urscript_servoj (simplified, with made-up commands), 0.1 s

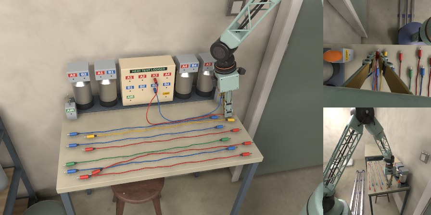R joints 66 32 119 -18 38 137, 222 -578 34, -22 3 -97, 13 99 0, 12. Torso joints 15. Base. Camera 772 299 847, -20 -75 -63, -97 22 4
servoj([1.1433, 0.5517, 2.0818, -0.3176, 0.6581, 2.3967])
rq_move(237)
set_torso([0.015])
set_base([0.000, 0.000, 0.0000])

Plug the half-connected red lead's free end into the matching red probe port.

servoj([1.1454, 0.5157, 2.0995, -0.3309, 0.6622, 2.3283])
rq_move(255)
